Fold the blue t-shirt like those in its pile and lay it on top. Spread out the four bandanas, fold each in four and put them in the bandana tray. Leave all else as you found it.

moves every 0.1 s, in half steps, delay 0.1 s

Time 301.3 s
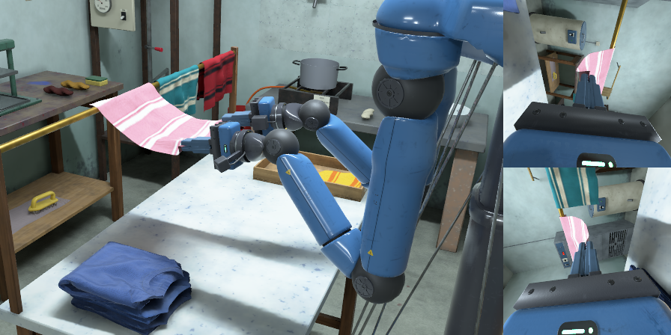C523 R489612588407521530521598498002e608647572 L470612542411520541484402513002e567647472

R528498495491510489500 L530496494498494486500
R520498496492506492500 L520498496500494489500
R510498498497504497500 L510500498
hold
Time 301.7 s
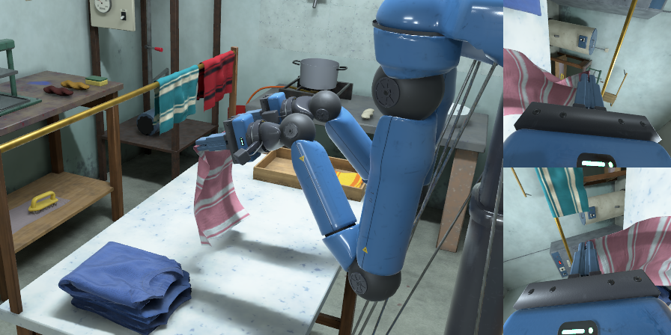C523 R497611587412531535529595489002e607647572 L477611540412531536472405512002e566647474

hold
hold
hold
hold
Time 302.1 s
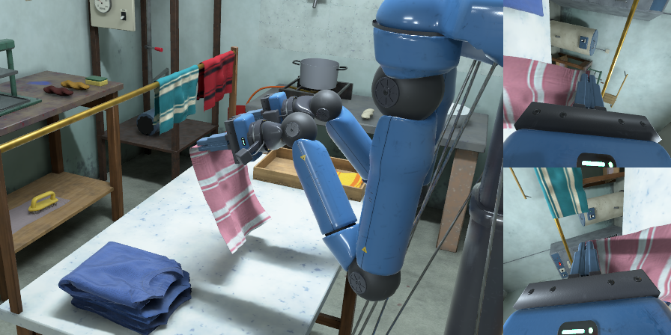C523 R497611587412531536529595488002e607647572 L477611540412531536471405512002e566647474

R499500498 L499498503
hold
hold
hold
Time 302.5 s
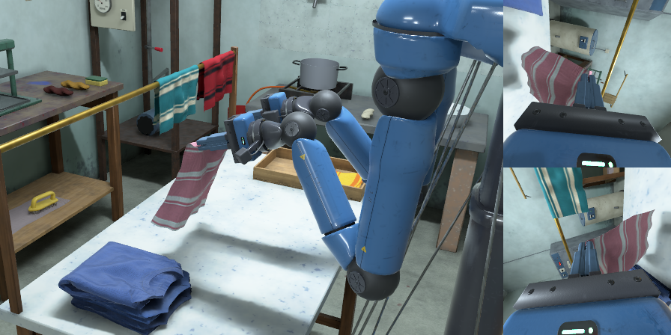C523 R497611587412531536529595489002e607647572 L477611541412531536471405512002e566647474

hold
hold
hold
hold
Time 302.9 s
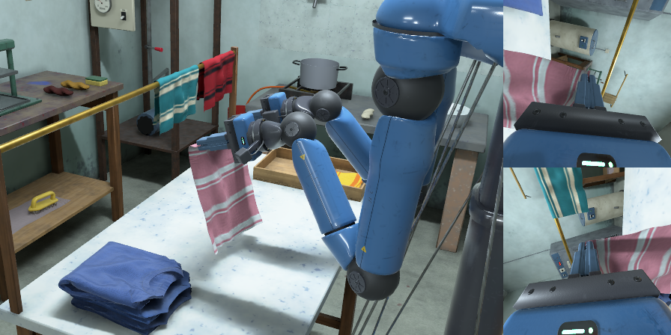C523 R497611587412531536529595489002e607647572 L477611541412531536471405512002e566647474

hold
hold
hold
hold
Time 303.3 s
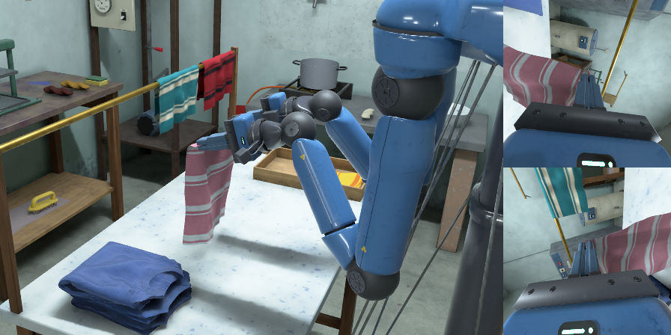C523 R497611587412531536529595489002e607647572 L477611541412531536471405512002e566647474

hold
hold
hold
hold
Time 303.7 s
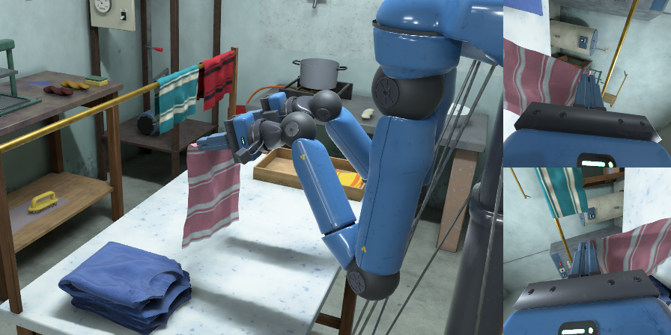C523 R497611587412531536529595489002e607647572 L477611541412531536471405512002e566647474

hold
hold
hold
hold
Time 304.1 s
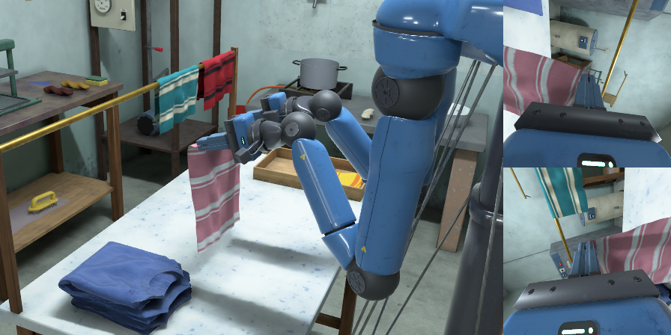C523 R497611587412531536529595489002e607647572 L477611541412531536471405512002e566647474

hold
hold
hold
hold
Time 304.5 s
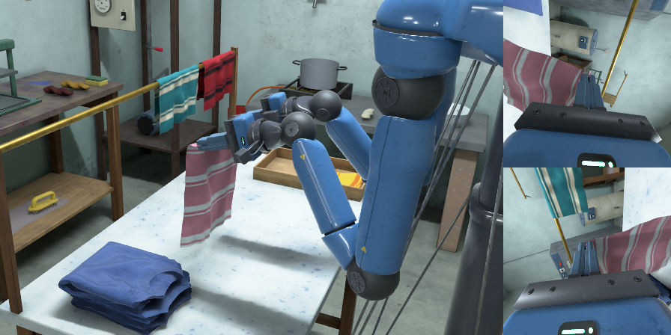C523 R497611587412531536529595489002e607647572 L477611541412531536471405512002e566647474

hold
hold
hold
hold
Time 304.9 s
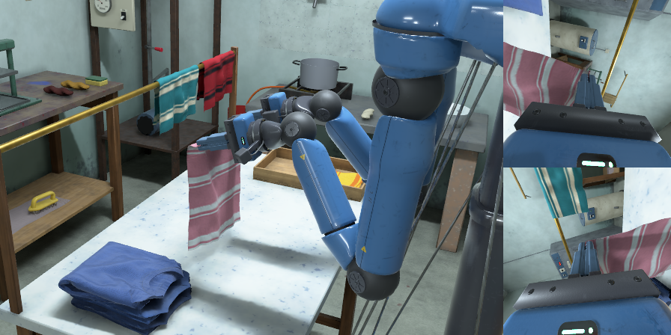C523 R497611587412531536529595489002e607647572 L477611541412531536471405512002e566647474

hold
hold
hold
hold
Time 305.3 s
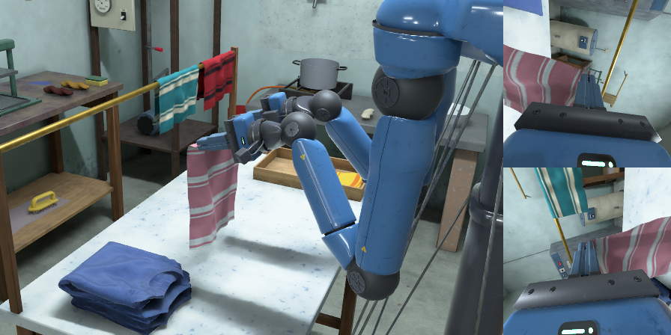C523 R497611587412531536529595489002e607647572 L477611541412531536471405512002e566647474

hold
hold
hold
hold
